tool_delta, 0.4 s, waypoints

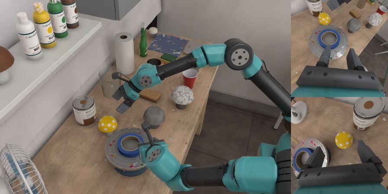R -123 889 930, -68 69 -26, -25 12 96, 94. L 10 843 659, -22 54 81, 97 1 25, 46. Camera 1070, 0 68 74, 100 0 0

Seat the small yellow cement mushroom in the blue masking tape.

R482510581507484473500 L500500500
